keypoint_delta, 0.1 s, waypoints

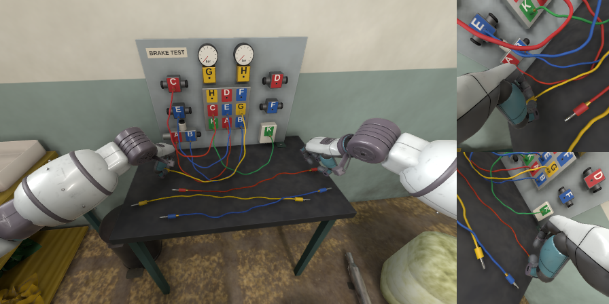R 323 458 499, 24 95 21, -49 -7 87, 10, tips 24 37 133, 26 80 136, 8 54 93. L -253 518 537, -17 98 7, -16 4 -99, 0, tips 25 -44 133, 27 -71 135, 9 -56 78. Base. Head -3 38. Camera 557, 0 62 79, 100 0 0

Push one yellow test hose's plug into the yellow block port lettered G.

R555551488497502480515503477t500500501i500501500m500500500 L496529506500500502500500502t501494498i501506497m500500500 B500500500
